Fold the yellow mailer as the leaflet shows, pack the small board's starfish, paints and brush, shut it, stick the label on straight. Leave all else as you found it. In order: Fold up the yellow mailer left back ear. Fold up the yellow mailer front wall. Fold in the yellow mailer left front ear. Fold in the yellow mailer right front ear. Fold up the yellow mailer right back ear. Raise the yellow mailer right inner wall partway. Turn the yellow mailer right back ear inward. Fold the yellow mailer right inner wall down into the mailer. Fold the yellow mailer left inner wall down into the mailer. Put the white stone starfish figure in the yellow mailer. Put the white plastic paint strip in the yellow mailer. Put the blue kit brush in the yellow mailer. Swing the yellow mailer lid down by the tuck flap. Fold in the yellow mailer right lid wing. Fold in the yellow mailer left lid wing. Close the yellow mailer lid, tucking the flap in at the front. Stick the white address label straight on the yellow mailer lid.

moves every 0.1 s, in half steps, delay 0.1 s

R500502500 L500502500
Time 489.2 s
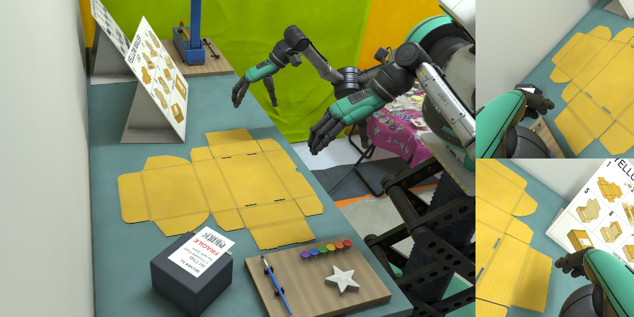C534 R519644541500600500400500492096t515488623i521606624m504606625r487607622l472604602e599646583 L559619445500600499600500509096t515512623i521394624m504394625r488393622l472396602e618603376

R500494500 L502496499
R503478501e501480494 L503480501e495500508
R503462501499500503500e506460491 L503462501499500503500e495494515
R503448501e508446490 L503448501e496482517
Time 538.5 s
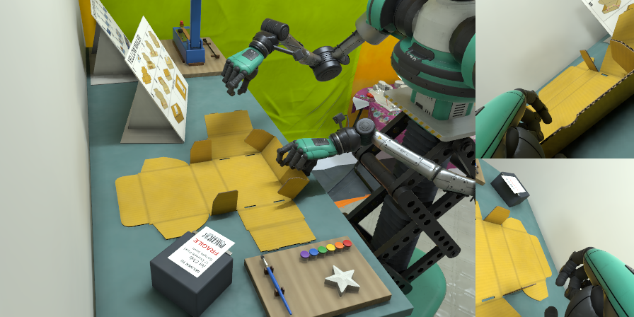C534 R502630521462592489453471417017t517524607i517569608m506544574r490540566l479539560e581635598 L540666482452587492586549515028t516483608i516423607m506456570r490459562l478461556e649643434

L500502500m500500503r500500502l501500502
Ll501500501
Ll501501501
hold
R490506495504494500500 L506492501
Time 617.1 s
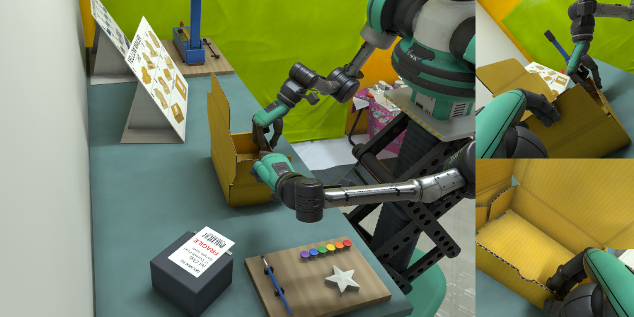C534 R526661503505599491404502471000t515539624i524552625m504551625r490543556l478542551e593646580 L523646447482584552524555420054t515488624i524419625m506419625r490460566l478461559e615612415

L486538564485500521500e511516502
L493546548482498521500e514518500
L496534527488498515500i501497500m500501499e512512500
L497516509i501497500
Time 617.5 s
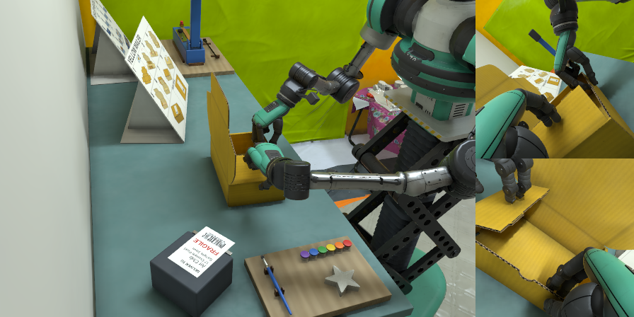C534 R526661503505599491404502472000t515539624i524552625m505551626r490543556l478542551e592646580 L519652460471585543515549414053t515488624i523421625m506418626r490460566l478461559e615615417

Rm500488493
Li500498500
hold
Ri497490496m504491495 L500506500t500497500i500502500m500502500
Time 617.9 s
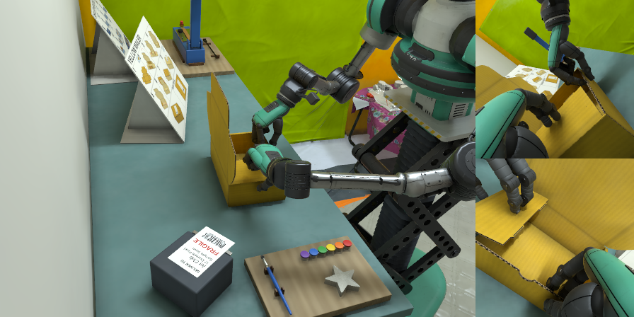C534 R526661503505599491404502472000t514539624i524552625m501551625r490543556l478542551e592646580 L518653462469585542514548413054t515488624i524418625m506419625r490460566l478461559e615616417

L499518506492498505500t500495500i500505500m500505500
L500532512483496511500t500495500
Rt501525488i498488495m500488493 L501532509478494510500t500496500i500505500m500505500
L503528505473492506500t500501500i500505500m500504500
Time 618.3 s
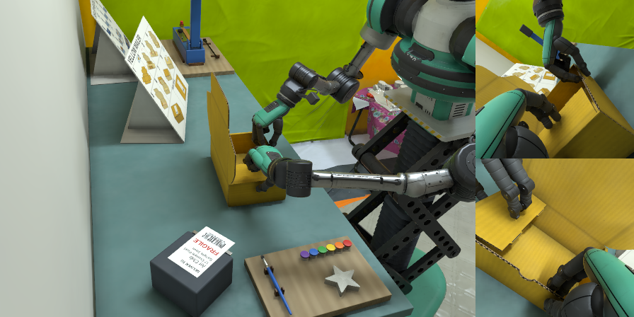C534 R526661503505599491404502472000t515540623i523553625m506552626r490543556l478542551e592646580 L518656463465586536513543411048t515485624i524420625m506423625r490460566l478461559e617617416

L504522502469492503500i500499500m500504500
Ri497489495m503489494 L504518502468490502500m500504500
L504512500469490501500m500501500
L503510498473490498500t500492499i499505500m500503499r500500499l501500499
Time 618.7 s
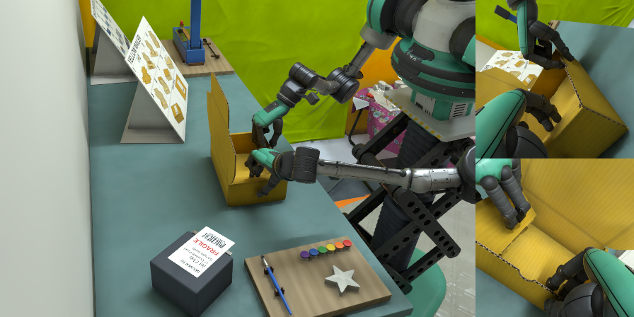C534 R526661503505599491404502472000t514539624i524552625m503551625r490543556l478542551e592646580 L519661462461591515518524405046t515485624i524421625m506427625r490460566l478461559e619614413

Rm497487493 L503510498475490495500r500500498
L502508499477490494500l500500498
L501506497482494495500m500502500
L501506497488496496500r500500499l500500499
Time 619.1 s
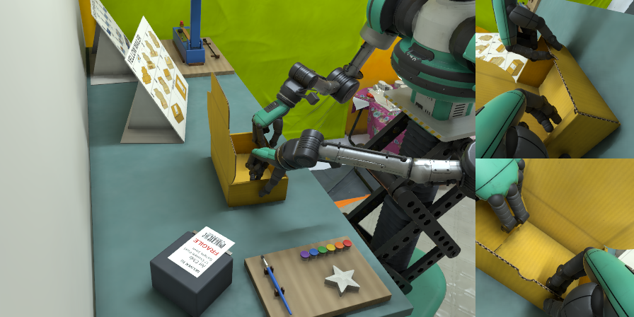C534 R526661503505599491404502472000t515539624i524552625m509551625r490543556l478542551e592646580 L519662462463593495526505404037t515478623i523424625m506428624r490460564l479461558e618610411

L500510496488498496500
L500514496486498497500i500501500e488486500
L500512496489498498500
Rt501526488i497490496m496486492 L501506497497500499500t500497500i500504500m500504500
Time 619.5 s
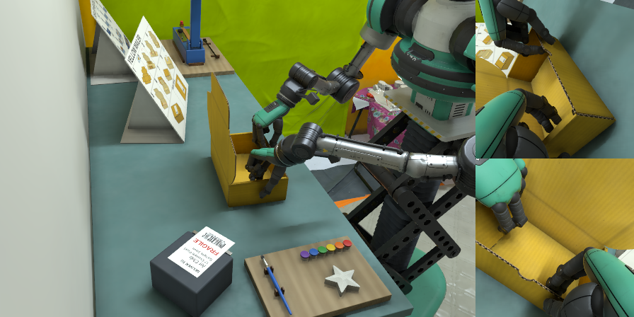C534 R526661503505599491404502472000t515539624i524552625m509551625r490543556l478542551e592646580 L520664461465593485528495404036t515478623i523425625m506428624r490460563l479461557e616609411

L502502496514506503500
L503500491526510507500t500497500m500504500
L504498488531512508500t500497500i500504499m500504499
Rm498487493 L502496489534514509500t500497500m500505499
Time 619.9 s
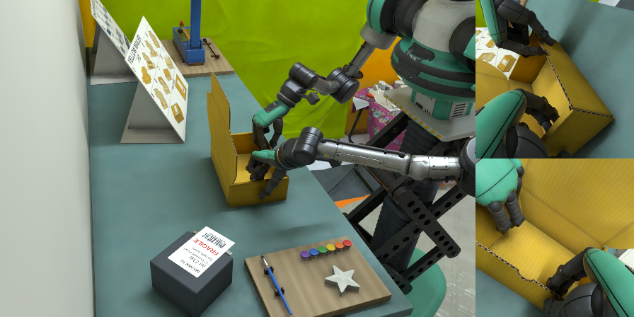C534 R526661503505599491404502471000t515539624i524552625m507551625r490543556l478542551e592646580 L520664460463593493525503403031t515475623i523427625m506430625r490460563l479461557e618610411

L501496490534514509500i500504499
L501498490534514509500t500497500i500504500
Rm496485491 L501500490534514509500t500496499i500505500m500505499r500499499l500500499
L502500489534514509500t500495499i500506500
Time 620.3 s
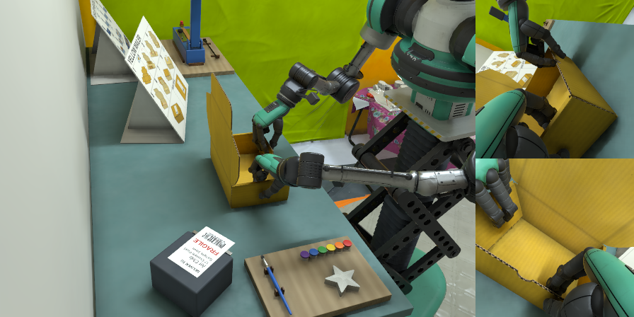C534 R526661503505599491404502471000t515539624i524552625m509551625r490543556l478542551e593646580 L520662459458589520514527405027t515473623i523429625m506433625r490460563l479461557e622615412

L501502490533512510500t500493499i500507499m500506499
Rt502525488m498486492 L501502490530510509500t500492498i499507498m500507498r500500499
L500502496507502503500t500491498i499508498m500508498
L498504504481492496500t500491497i499508498m500508497l500499499e508480478
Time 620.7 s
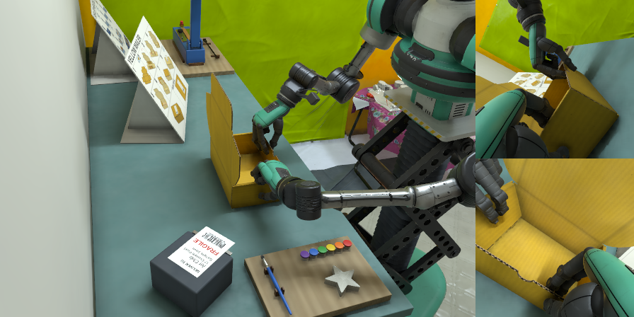C534 R526661503505599491404502471000t515539624i524552625m506552625r490543556l478542551e592646580 L521662458456578543503550413022t516470623i524431625m506435625r490459562l479461556e621621417

Rm500487493 L497502507466486491500t500490497m500508497r500500499
L498504508465486489500t501489497i499507499m500508497
Rm501489494 L498506508465486489500t501489497l501500499
Rm504491495 L498508508466486491500t501488497i500506499m499508498r499499499
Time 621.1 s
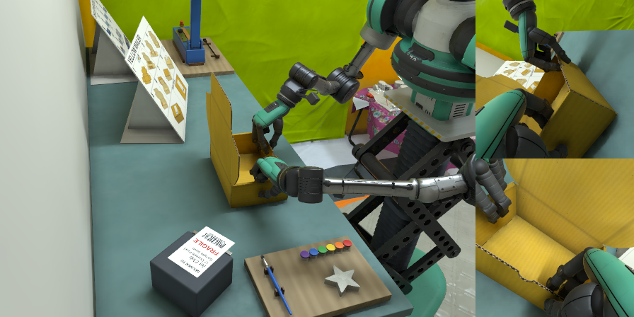C534 R526661503505599491404502471000t514539623i523552625m501551625r490543556l478542551e592646580 L520662459457587524512532406015t515467622i523436624m506438624r490459561l478460556e622616413

L498508504478490495500t501486496i500507498m499508498r499499498
Rm501488494 Lt502484495m499509498l500500499
Ri497489495m500487493 Lt502481494i499508498r500500499
Lt502481493m500509497
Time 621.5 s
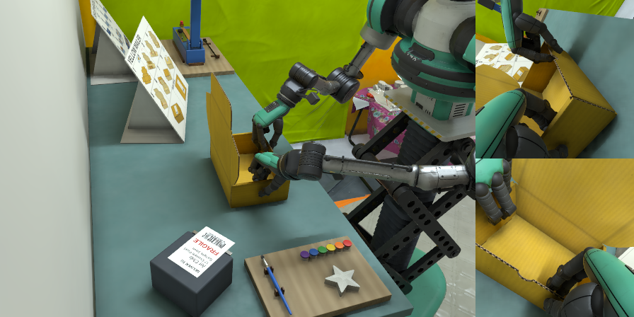C534 R526661503505599491404502471000t515540623i524552625m504552626r490543556l478542551e592646580 L520662459459591507519516403014t515467623i523437624m506440624r490458560l479460555e621612410

Rt502524489m503489494 L500510500499500498500t502480493i499509498m500510497
L500512504487494494500t502479492i499510497m500511496
L502514506476488492500
Ri498488495m501487493 L501516509470486491500t503476490m499511495r500499499l500500499
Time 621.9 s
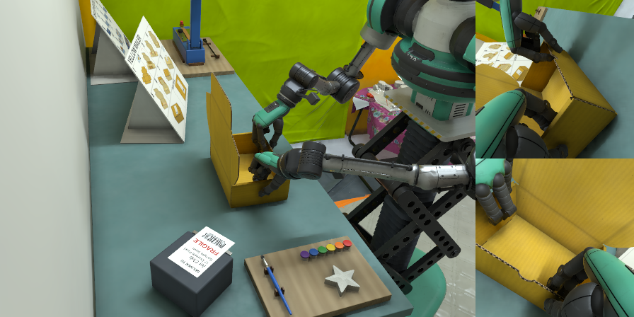C534 R526661503505599491404502471000t515540623i523552625m504552626r490543556l478542551e592646580 L520662459460592503521513403013t515467623i524438625m507440624r490459560l478460554e620611410

L503516508472486490500t503474489
L503516505480492491500t503472488
Rt500524489i497490496m497485492 L503516501494498494500t504470487m499511496r500500499
L506514494510506501500t504468486i499507498l501499499e508500495
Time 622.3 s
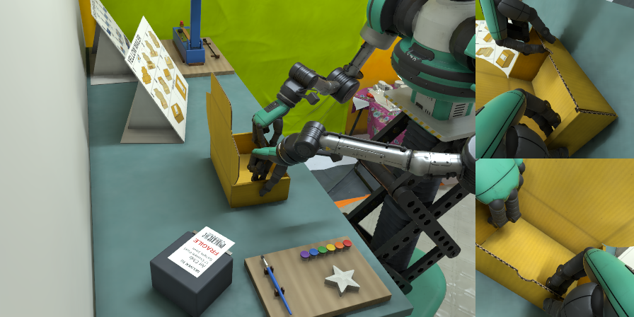C534 R526661504505599491404502472000t516540623i524552625m508552625r490543556l478542551e592646580 L520662460465592484530495405014t515470624i523440623m506441623r490458559l478460553e617607410

L506510491525510505500t505467485i499508498
L508508490530512507500t505467484m500512495
L506508491531514508500t505467485i498511496m500514494r500500499
L505506492531514508500t505468485i498513495m500515493
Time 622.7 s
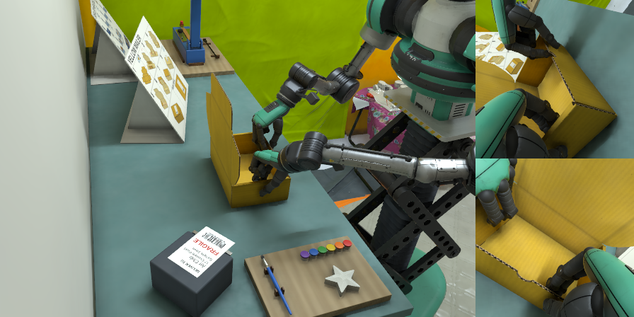C534 R526661503505599491404502471000t515539624i524552625m508551625r490543556l478542551e592646580 L521662459461592500524510403013t515467623i524438625m506440624r490458558l479459552e621609409

L505504492531514508500i498515494m499516492
Rt501526488m496485491 L503504493534514509500t505469484i498516494m498518491r500499499
L503502493535514511500t504468484i497517493m498519490l500500499
L502502492535514511500
